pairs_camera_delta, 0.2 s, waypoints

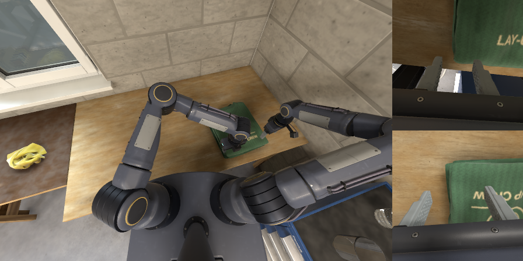R 402 17 789, 1 48 88, -91 38 -20, 77. L 172 97 747, -1 47 88, 95 -28 16, 44. Base. Head -2 61. Camera 1578, 0 -48 -88

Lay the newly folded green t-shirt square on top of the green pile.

R: position x=-3 y=+6 z=-7 rotation rx=+3.0 ry=-5.2 rz=-12.0 grip=-7 | L: position x=+10 y=+0 z=-5 rotation rx=+1.2 ry=+3.5 rz=+13.3 grip=+5 | base forward=+0 left=+0 turn_left=+0.0 | head pan=-0.1 tilt=+0.0
